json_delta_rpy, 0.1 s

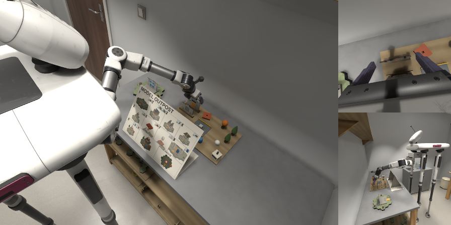R 860 47 113, 53 3 -85, 7 -100 1, 110. Base. Camera 105 -461 931, 49 46 -74, 74 -67 7

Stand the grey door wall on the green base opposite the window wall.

{"arm": {"position": {"x": -0.1, "y": 0.3, "z": -0.8}}}
